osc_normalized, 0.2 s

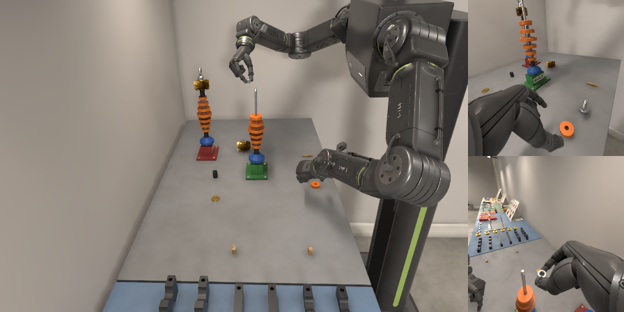R 440 -108 340, -36 45 -82, 78 63 0, 4, tips 14 28 104, 13 50 105, 5 38 52, -9 36 47, -18 35 43. L 236 53 62, -29 -50 -82, -86 51 0, 37, tips 13 -5 105, 13 -73 106, 5 -36 62, -9 -34 55, -18 -33 50. Base. Camera 412 975 663, 7 -87 -49, -100 -5 -4

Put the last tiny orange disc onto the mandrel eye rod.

[-0.004, 0.006, 0.003, 0.000, 0.000, 0.000, 1.00, 0.000, 0.000, 0.000, 0.000, 0.000, 0.000, 0.000, 0.000, 0.000, 0.000, 0.000, 0.000, 0.000, 0.000, 0.000, -0.005, -0.003, -0.011, 0.000, 0.000, 0.000, 0.07, 0.000, 0.000, 0.000, 0.000, 0.000, 0.000, 0.000, 0.000, 0.000, 0.000, 0.000, 0.000, 0.000, 0.000, 0.000, 0.000, 0.000, 0.000]
